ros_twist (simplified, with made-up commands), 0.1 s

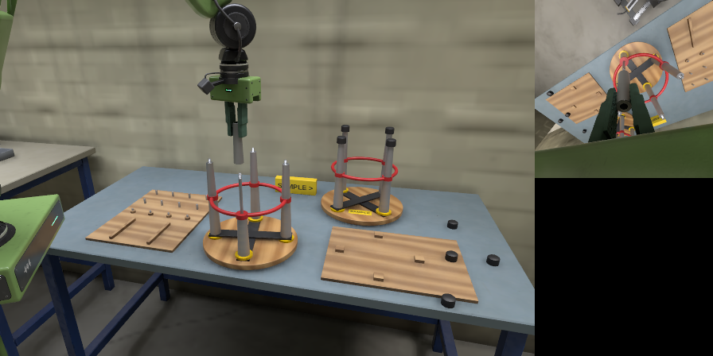R 651 30 350, 0 1 -100, -70 71 1, 20. Base. Camera 516 -808 584, 22 90 -37, 97 -24 -2

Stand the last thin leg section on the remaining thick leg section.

twist: {linear: {x: 0.006, y: 0.011, z: -0.032}, angular: {x: 0.00, y: 0.00, z: 0.00}}
gripper: {position: 0.000}
cmd_vel: {linear: {x: 0.004, y: -0.001}, angular: {z: 0.00}}
